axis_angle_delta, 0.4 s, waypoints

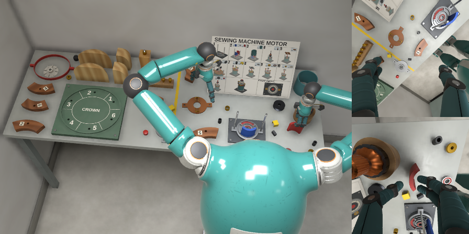R 421 -235 94, 0 0 -100, -100 -1 0, 28, tips 0 -24 146, 12 22 146, -12 22 147. L 411 221 306, 1 0 -100, -79 -61 -1, 123, tips 0 71 147, 12 -69 148, -12 -70 148. Base. Camera -586 227 1668, 52 6 -85, 10 -100 -1

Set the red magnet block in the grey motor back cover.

right position: 0.0 0.0 -1.0; gripper: 2.8; thumb: 0.0 0.0 0.0; index: 0.0 0.0 0.0; middle: 0.0 0.0 0.0
left gripper: 12.6; thumb: 0.0 0.4 -0.2; index: 0.0 -0.5 -0.2; middle: 0.0 -0.3 -0.1
base: 0.0 0.0 0.0
